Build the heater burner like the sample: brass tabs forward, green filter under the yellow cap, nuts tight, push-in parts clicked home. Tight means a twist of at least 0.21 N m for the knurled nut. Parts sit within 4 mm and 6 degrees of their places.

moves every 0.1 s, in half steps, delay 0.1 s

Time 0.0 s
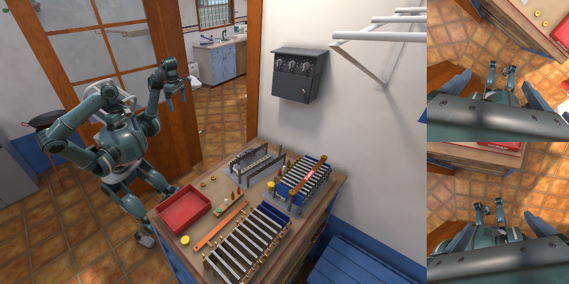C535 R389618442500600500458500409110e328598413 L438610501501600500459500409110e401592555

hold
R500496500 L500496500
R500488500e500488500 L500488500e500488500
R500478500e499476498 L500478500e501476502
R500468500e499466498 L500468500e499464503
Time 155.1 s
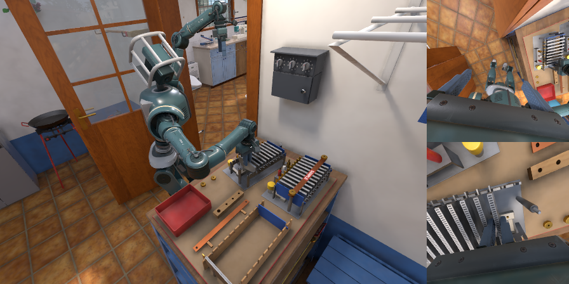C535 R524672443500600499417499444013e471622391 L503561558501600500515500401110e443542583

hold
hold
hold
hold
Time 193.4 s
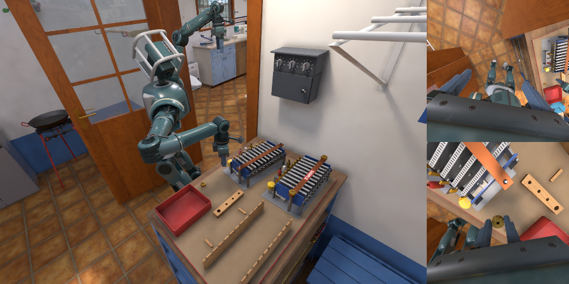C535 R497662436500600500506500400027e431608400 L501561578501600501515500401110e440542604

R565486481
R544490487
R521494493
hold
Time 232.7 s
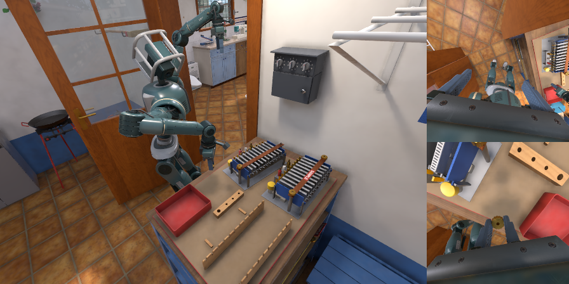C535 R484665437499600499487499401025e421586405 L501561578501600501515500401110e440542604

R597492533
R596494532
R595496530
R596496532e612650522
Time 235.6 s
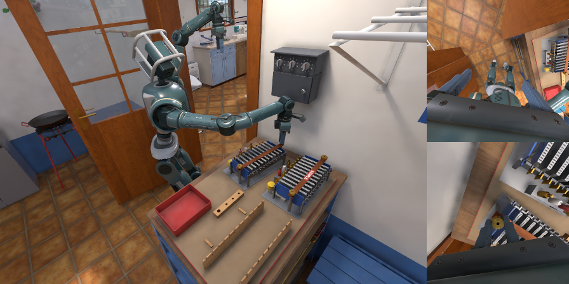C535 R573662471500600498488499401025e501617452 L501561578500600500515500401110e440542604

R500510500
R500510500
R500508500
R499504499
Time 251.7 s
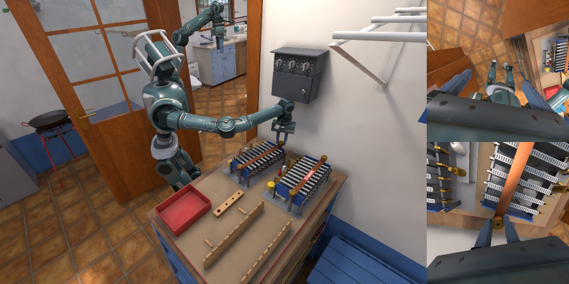C535 R573665471500600500419500558025e501621453 L501561578501600501515500401110e440542604

R501500501503610500500
R501500501503608500500
R503500500503608500500
R503500500503608500500
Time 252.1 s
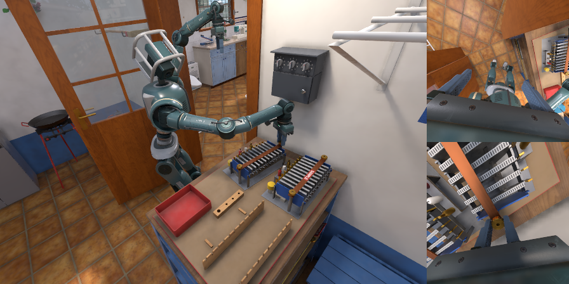C535 R573665471500600500477500597025e501622452 L501561578501600500515500401110e440542604

R503500500503610500500
R503500500503608500500
R504500499503608500500
R504500499503610500500
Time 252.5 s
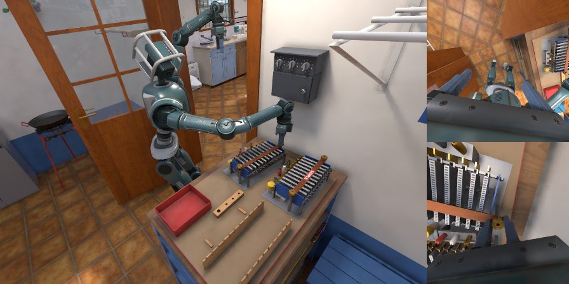C535 R573665471501600500564499577025e501623453 L501561578501600500515500401110e440542604

R503500497501610499500
R503500497501608499500
R503500497500608500500e499512507
R503500497500608500500
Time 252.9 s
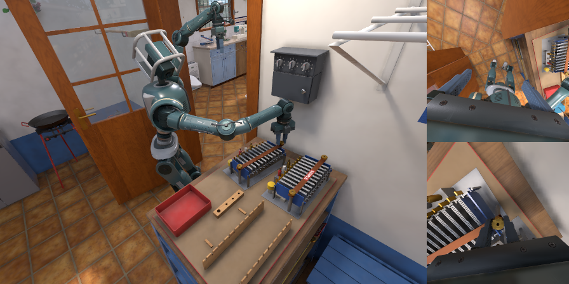C535 R573665471501600500599499516025e501624453 L501561578501600500515500401110e440542604

R501500496500610500500
R501500496500608500500
R500500497500594500500
R500500497501574501500
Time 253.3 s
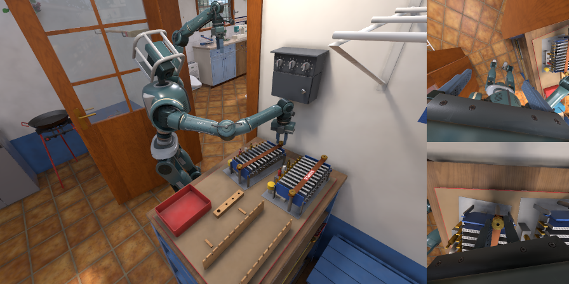C535 R573665471501600499575498434025e501626455 L501561578501600500515500401110e440542604

R500500497501544501500
hold
hold
hold
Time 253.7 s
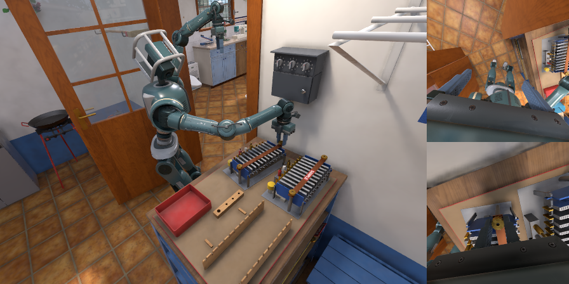C535 R573665471501600499561498421025e502627455 L501561578501600500515500401110e440542604

R500500497500466500511
R500500497500428500500
R500500500501406499500
R500500500501398499500
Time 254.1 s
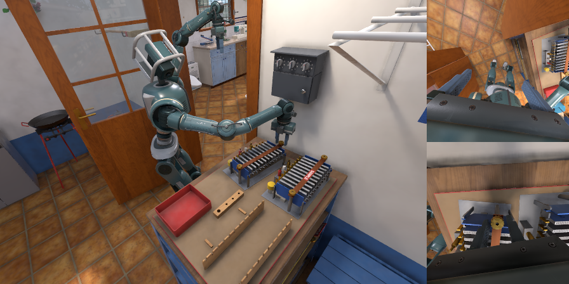C535 R573665471502600500589498455036e501626454 L501561578501600501515500401110e440542604

R500500500500392500500
R500500500499392499500
R500500500499392499500
R500500500500392500500
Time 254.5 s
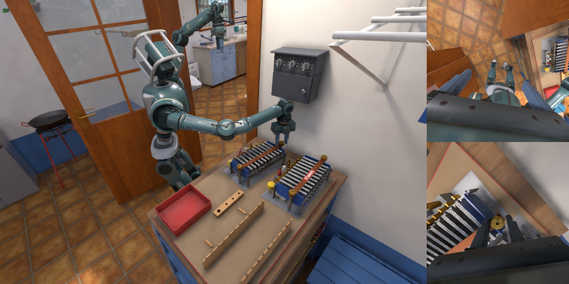C535 R573665471502600500594498534036e501624453 L501561578501600500515500401110e440542604

R500500500500392500500
R500500500499392499500
R499500501499392499500
R499498501501392499500
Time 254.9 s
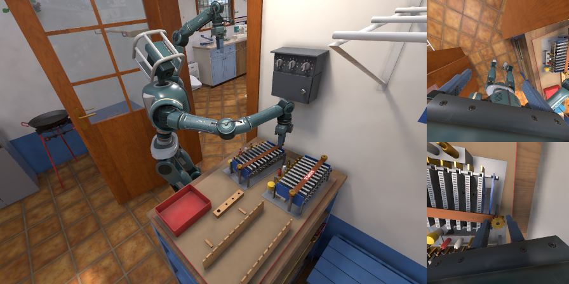C535 R573665471501600501539499592036e501623452 L501561578501600500515500401110e440542604

R500500500501392499500
R500500500500392500500e501502507
R500500500499390499500
R500502500500392500500
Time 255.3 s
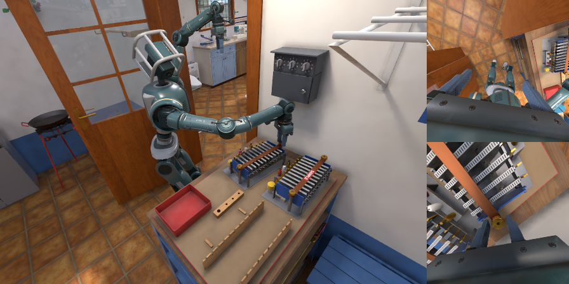C535 R573665471500600501459499591036e501622453 L501561578501600500515500401110e440542604

R501500499500392500500
R500500500500392500500
R500498500500392497500
R500498500500392497500
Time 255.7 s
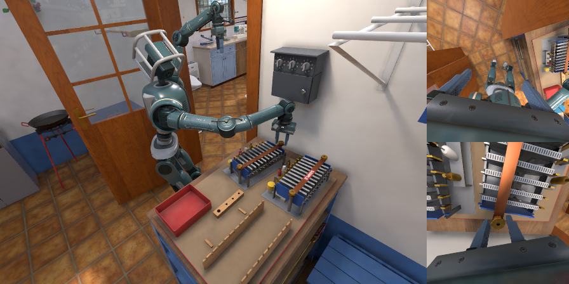C535 R573665471499600500406499533036e502620453 L501561578501600500515500401110e440542604

R499500499500392500500
R500502500500390500500
R501500501500392500500
R500500500499392499500
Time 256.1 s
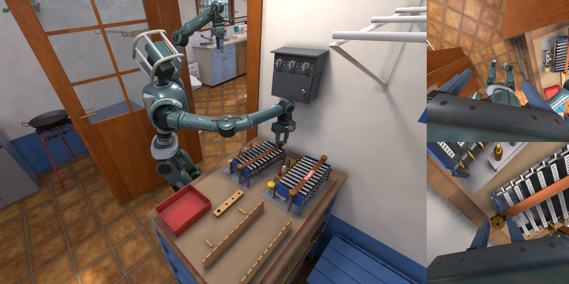C535 R573665471499600499411499454036e502619453 L501561578501600500515500401110e440542604

R500500500499392499500
R500500500500394500500
R500498500500406500500
R500500500500424500464
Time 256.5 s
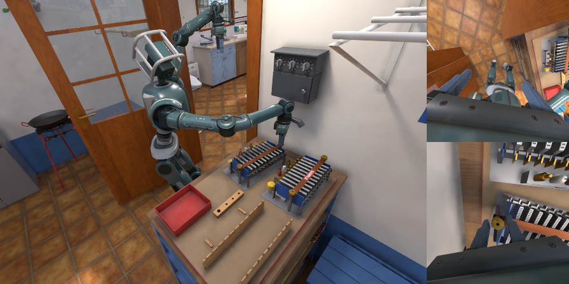C535 R573665471500600498469498405036e501618452 L501561578501600500515500401110e440542604

R500500500500458500500
R500500500500486500500
hold
hold
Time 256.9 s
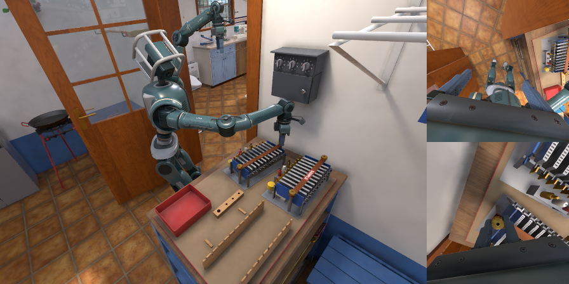C535 R573665471500600499488499401025e501618452 L501561578501600500515500401110e440542604

hold
R499500499500536500500
R499500499500572500500
R499500499500592500500
R500500500501602501500
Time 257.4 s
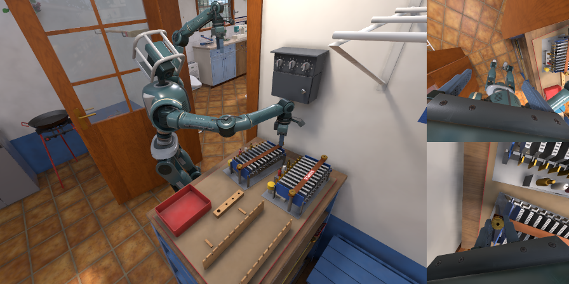C535 R573665471500600499447499415025e501618452 L501561578501600500515500401110e440542604

R500500500501608501500
R500500500501610501500
R500500500501608501500e501508504
R500500500501608501500
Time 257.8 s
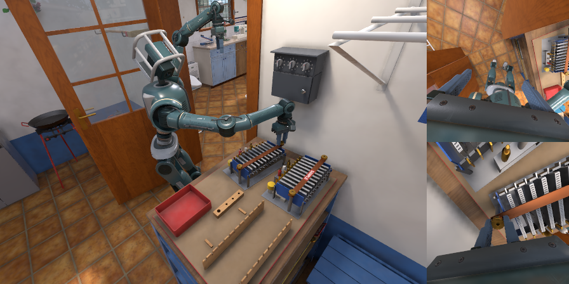C535 R573665471499600500402499481025e502619452 L501561578501600500515500401110e440542604

R500500500501608501500
R500500500501608501500
R500500500501608501500
R500500500501610501500
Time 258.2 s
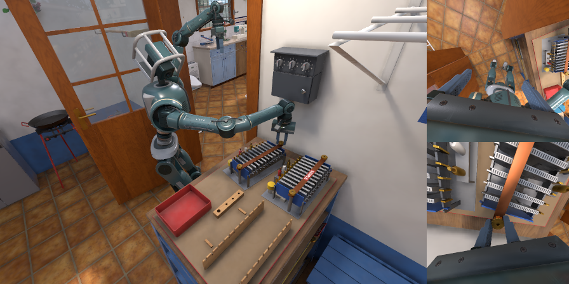C535 R573665471500600500419500558025e501621452 L501561578501600500515500401110e440543604

R501500501501610501500
R501500501501608501500
R503500500501606501500e500508506
R503500500503608503500
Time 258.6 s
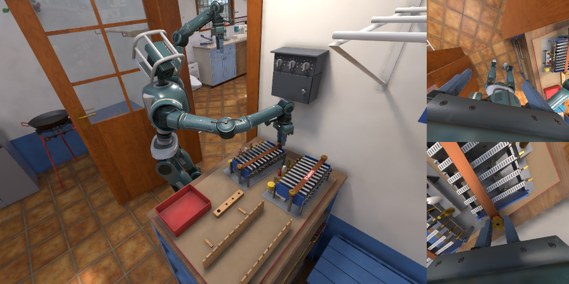C535 R573665471500600500487500599025e501622452 L501561578501600501515500401110e440542604

R503500500503610500500
R503500500503608500500
R503500500503608500500
R501500499501608499500
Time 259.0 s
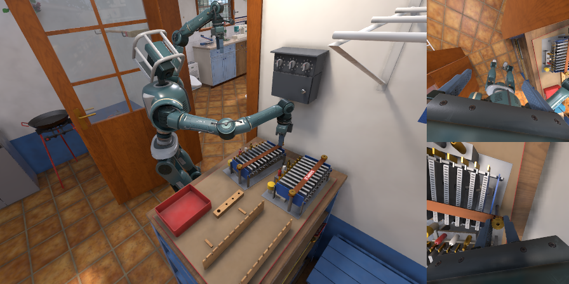C535 R573665471501600501564499577025e501623453 L501561578501600500515500401110e440542604

R501500499500608500500
R501500499500608500500
R501500499500610500500e500514508
R501500499501610501500
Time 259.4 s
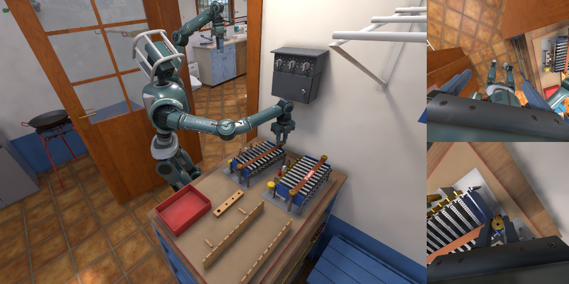C535 R573665471501600500600499506025e501625453 L501561578501600500515500401110e440542604

R501500499501608501500
R501500499500606500500
R501500499500594500500
R500500497500576500500
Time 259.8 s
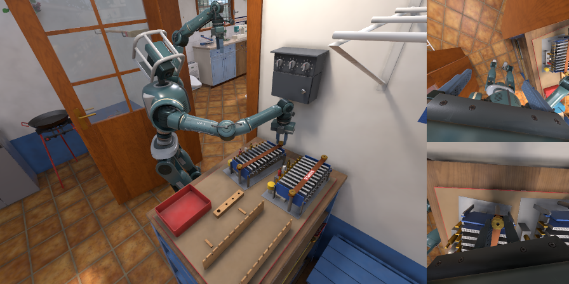C535 R573665471501600499576498434025e501627455 L501561578501600500515500401110e440542604

R500500497500544500500
hold
hold
hold
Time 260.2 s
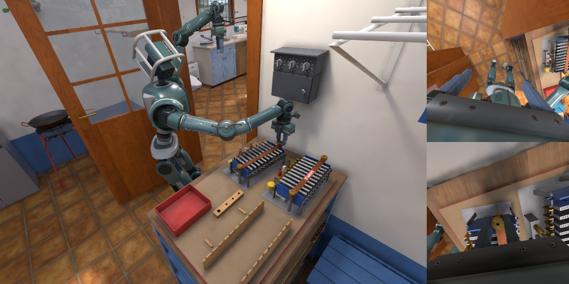C535 R573665471501600499561498421025e501627455 L501561578501600500515500401110e440542604

R501500499500464500511
R501500499500428500500
R501500499500406500500
R500500500500396500500
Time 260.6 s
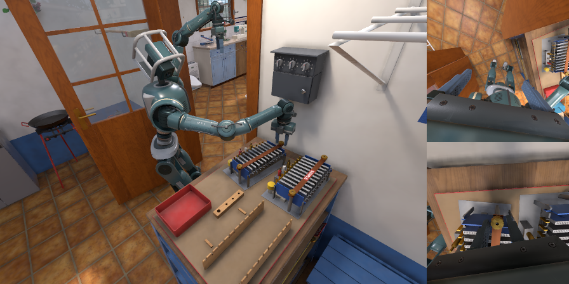C535 R574665471501600499590498456036e501626454 L501561578501600501515500401110e440542604

R499500501500392500500
R499500501500390500500
R500500500500392497500
R500500500500390497500
